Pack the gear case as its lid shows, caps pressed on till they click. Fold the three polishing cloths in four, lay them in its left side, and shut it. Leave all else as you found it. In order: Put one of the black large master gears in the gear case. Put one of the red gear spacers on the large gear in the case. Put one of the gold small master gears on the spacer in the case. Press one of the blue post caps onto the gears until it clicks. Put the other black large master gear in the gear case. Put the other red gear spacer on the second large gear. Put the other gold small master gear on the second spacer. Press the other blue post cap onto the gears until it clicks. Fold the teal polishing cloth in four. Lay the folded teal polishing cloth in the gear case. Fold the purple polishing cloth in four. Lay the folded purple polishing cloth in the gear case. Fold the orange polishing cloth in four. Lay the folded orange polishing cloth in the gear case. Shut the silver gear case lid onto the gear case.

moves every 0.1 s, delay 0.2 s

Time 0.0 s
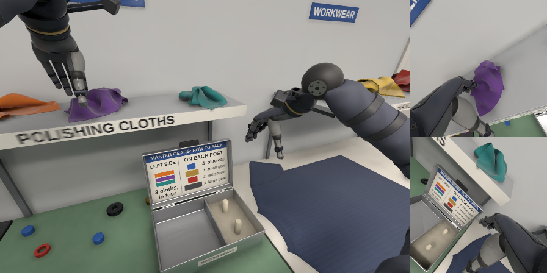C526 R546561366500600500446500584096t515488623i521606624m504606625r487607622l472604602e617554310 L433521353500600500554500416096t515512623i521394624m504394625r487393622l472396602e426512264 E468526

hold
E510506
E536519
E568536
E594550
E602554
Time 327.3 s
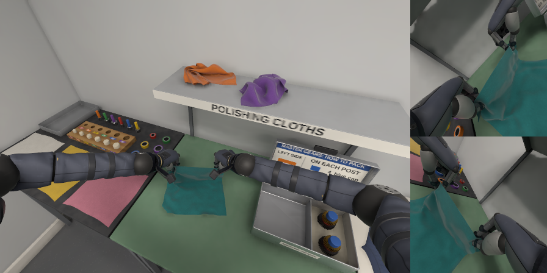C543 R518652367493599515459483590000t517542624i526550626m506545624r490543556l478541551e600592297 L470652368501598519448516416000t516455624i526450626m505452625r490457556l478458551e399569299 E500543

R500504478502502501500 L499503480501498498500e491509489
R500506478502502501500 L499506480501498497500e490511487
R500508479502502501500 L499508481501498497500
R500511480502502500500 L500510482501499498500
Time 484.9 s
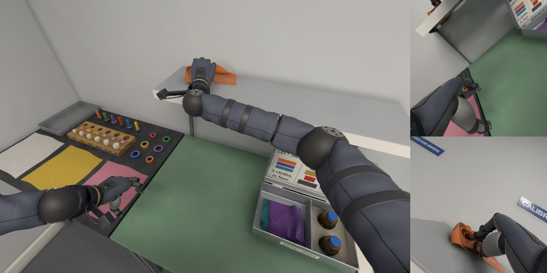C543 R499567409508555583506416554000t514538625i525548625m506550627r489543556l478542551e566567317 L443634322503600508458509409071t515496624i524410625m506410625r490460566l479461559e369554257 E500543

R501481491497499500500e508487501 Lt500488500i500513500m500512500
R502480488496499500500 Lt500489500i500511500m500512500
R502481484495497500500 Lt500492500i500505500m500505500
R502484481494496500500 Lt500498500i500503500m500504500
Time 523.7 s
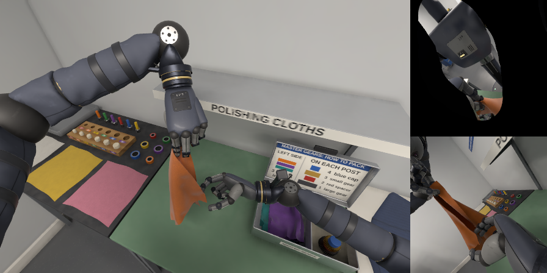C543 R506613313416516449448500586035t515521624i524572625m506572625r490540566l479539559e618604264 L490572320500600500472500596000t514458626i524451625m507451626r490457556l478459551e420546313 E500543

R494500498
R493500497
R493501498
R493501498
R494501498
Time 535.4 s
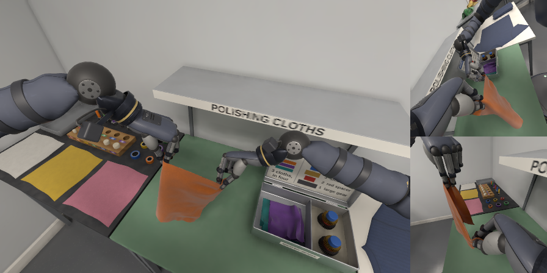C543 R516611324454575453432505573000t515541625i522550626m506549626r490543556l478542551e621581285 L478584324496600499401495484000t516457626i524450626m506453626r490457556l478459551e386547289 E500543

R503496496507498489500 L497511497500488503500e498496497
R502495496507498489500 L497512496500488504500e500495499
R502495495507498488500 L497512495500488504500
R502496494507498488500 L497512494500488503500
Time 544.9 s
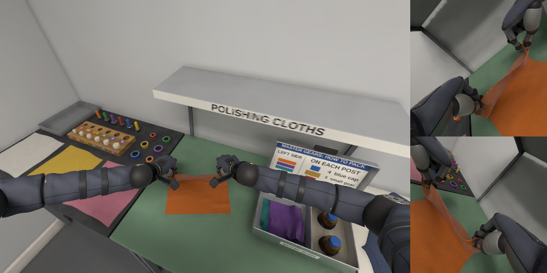C543 R520652361493598518465481592000t515541625i522550626m506547625r490543556l478542551e603594293 L469651360503598519466519408000t517456625i524449626m506454625r490457556l478459551e394579291 E500543

R501514483502501501500 L500514483502499498500
R500516484502501501500e502510489 L500516484
R500517485502501500500 L500517485501499499500
R500518485502501500500 L500517486502499498500
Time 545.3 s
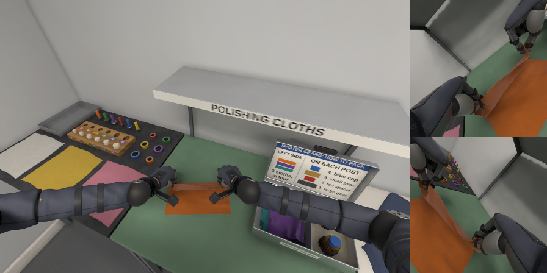C543 R521657352492597521468477592000t515541625i522550626m506547625r490543556l478542551e605600287 L470657351505597522468523408000t517456625i524449626m506454625r490457556l478459551e392584285 E500543

R500518485 L500517486
R500516486501501501500 L500517486501499499500
R500515488501502500500 L500515488501498499500
R500513490 L500513490
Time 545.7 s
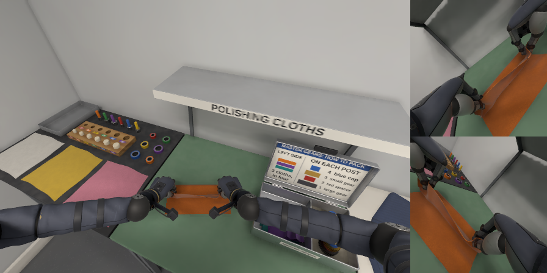C543 R521665346492597524469475592000t515541625i522550626m506547625r490543556l478542551e605604282 L470665345507597524469525408000t517456625i524449626m506454625r490457556l478459551e391590281 E500543

R500510493500501500500 L500510493500499499500
R500507494 L500507494
R500504497500501500500 L500504496e501500501
hold
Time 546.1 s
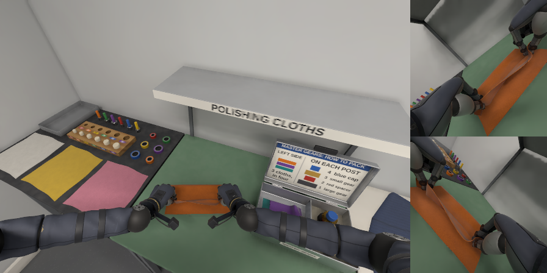C543 R521670342492597524471474592000t515541625i522550626m506547625r490543556l478542551e604608278 L470670341508597525472526408000t517456625i524449626m506454625r490457556l478459551e392594277 E500543

hold
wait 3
R501500499t503529487i498485494m499488493 L500500499t502469486i495515494m498511493
R501500498t501511495i502501500m500504499r500499502l500499501 L500500498t500489496i499499500m500495499r500501502l500501501
R500499498t500481500i503525502m501522501r500499504l501498506 Lt498521501i501476502m500476502r500502506l501501503
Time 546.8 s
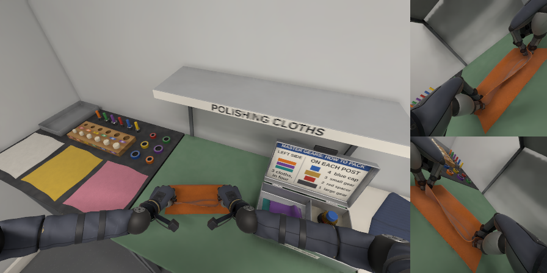C543 R521671341493597524472474592000t515541625i522550626m506547625r490543556l478542551e604609277 L470671340508597525472526408000t517456625i524449626m506454625r490457556l478459551e392594277 E500543

R500499498t499465499i501536500m501541500r500498509l501498505 L500499498t498537500i502466501m502459501l501502507
R500499498t498460499i499534498m500537499l501499507 L500499498t498538499i500470498m500463500
R500499498t499477499m500521499 L500499498t500525498i499481497m499478498r500500502
R500498497i499507499r500500502l500500502 L500499498t500510498m499493499r500500502l500500502
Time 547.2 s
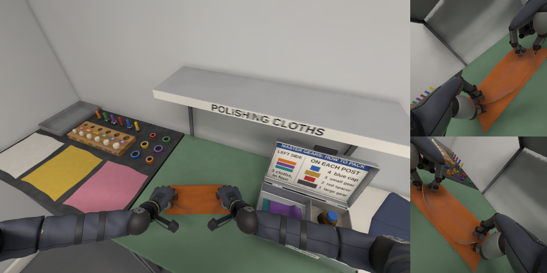C543 R521671340493597524472474592028t516527625i525571628m507569626r490541561l479539555e604609277 L470671340508597525472526408026t515472627i525429628m507432627r490459561l479460554e392594277 E500543

R500498497t500499500i500501500l500500501 L500498497t500503499l500500502
R500498497 L500498496r500500502
R500498497 L500498496r500500502
R500498496e502498501 L501498496
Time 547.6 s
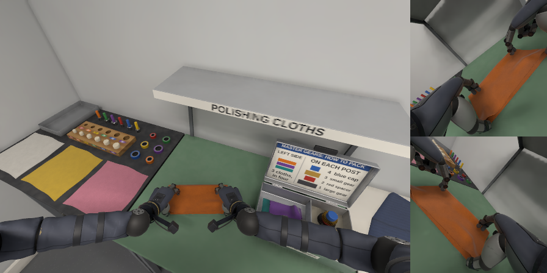C543 R521670339493597524472474592071t515504624i523590625m506590625r490540566l479539559e605609276 L470670338508597525472526408070t515496624i524411625m506411625r490459564l479461559e391594276 E500543

R500498495e502498501 L501498496r500500501
R500498495 L500498496
R500498495 L499498495
R500497496 L500497495
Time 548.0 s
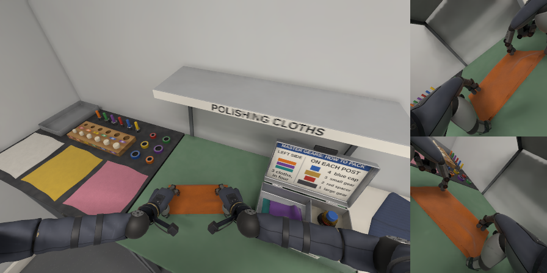C543 R521669338493597525472474592070t515504624i524589625m506590625r490541566l479539560e606608276 L470669337508596525472526408070t515496624i524411625m506411625r490459565l479461560e391594276 E500543

R500496496 L500495495
R500494495 L500493495
R500491495 L500491495
R499489495500497500500 L497488494499501500500
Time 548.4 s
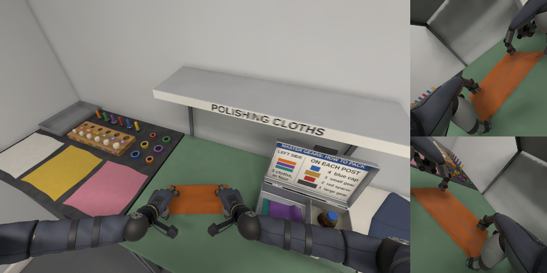C543 R521668336493597525472474592070t515504624i524589625m506590625r490541566l479539560e606608276 L470668335508596525472526408070t515496624i524411625m506411625r490459566l479461560e390594275 E500543

R497486494499494500500 L493485492498502501500
R495483492498491499500 L488482490498503501500
R495481491498490499500 L486479488497503501500
R495480492498489499500 L484476488496504501500
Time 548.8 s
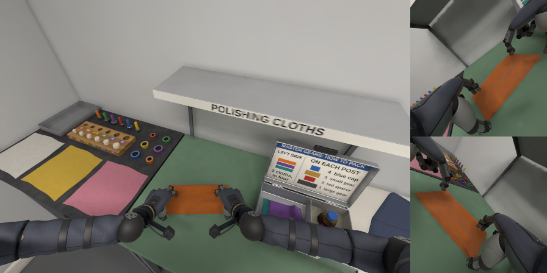C543 R520663333491597524468475591070t515504624i524589625m506590625r490541566l479539560e609606276 L468663332508597524470525408070t515496624i524411625m506411625r490459566l479461560e386590273 E500543

R495483494497487499500e509480512 L482475489496504501500e482471490
R496488498498487499500e507480513 L481475490496503501500e483470489
R497493501499487499500 L480476492496502502500
R496495502498487499500 L479478494496502502500
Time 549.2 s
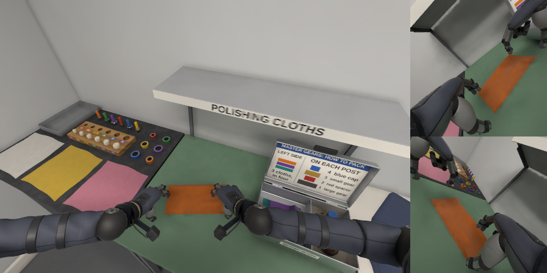C543 R518655330490598519452479585070t515504624i524589625m506590625r490541566l479539560e612599280 L461653327507598519465520409070t515496624i524410625m506411625r490459566l479461560e379580269 E500543

R495495503498487498500 L479479495497502501500
R495496503499487498500 L481481496497502501500
R494497503499486499500 L482483497497502501500
R493497503499486499500 L484486498497502501500
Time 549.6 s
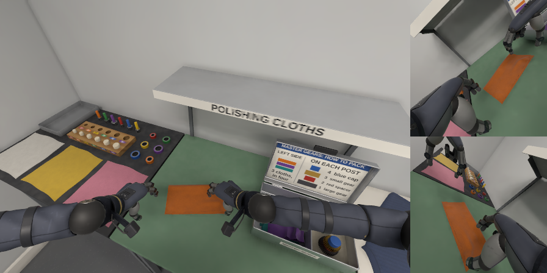C543 R516653330489598515436482574070t515504624i524589625m506590625r490541566l479539560e614592285 L452643323505599513462514409070t515496624i524410625m506411625r490459566l479461560e372568262 E500543

R493497504499487498500 L487488499498502501500
R492497505499487498500 L489491500498501501500
R491497505499487499500 L491493500
R491497505499487499500 L495496500
